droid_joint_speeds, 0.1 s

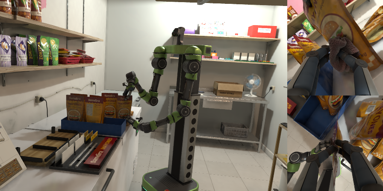R joints 6 3 139 48 -114 104, 469 -177 1090, 42 1 -91, 3 -100 0, 0, tips 0 -3 144, 12 9 150, -12 9 149. L joints -24 -1 70 90 -60 -66, 472 -135 917, 50 -80 33, -47 -57 -68, 0, tips 0 11 145, 12 -7 147, -12 -6 147. Torso joints 680. Base. Camera 1458 1575 1477, -55 -82 -17, -83 55 6

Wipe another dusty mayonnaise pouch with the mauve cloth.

[0.00, -0.01, 0.01, 0.00, 0.00, 0.00, 1.00, 0.000, 0.000, 0.000, 0.000, 0.000, 0.000, 0.000, 0.000, 0.000, -0.10, -0.25, 1.04, -0.40, 0.05, 0.92, 1.00, 0.000, 0.000, 0.000, 0.000, 0.000, 0.000, 0.000, 0.000, 0.000, 0.000, 0.000, 0.000, 0.00]
